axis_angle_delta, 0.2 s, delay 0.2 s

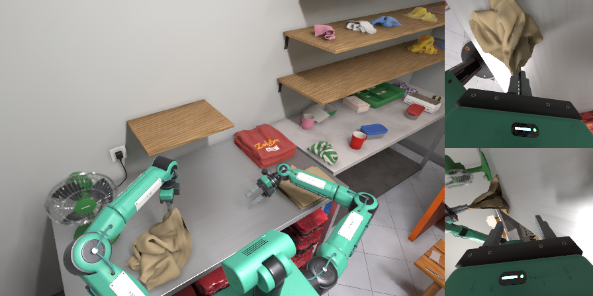R 538 -281 950, -1 89 -46, -6 -45 -89, 71. L 553 109 1096, 0 0 -100, 89 -46 0, 3. Base. Camera -207 284 1974, 70 -38 -61, -47 -88 1

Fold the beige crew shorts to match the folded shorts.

right position: 0.4 -0.4 -0.3; rotation: 0.91 -0.37 0.19 7.4
left position: -0.3 0.0 4.7; rotation: -0.01 -0.02 1.00 16.4; gripper: 0.1
base: 0.0 0.0 0.0
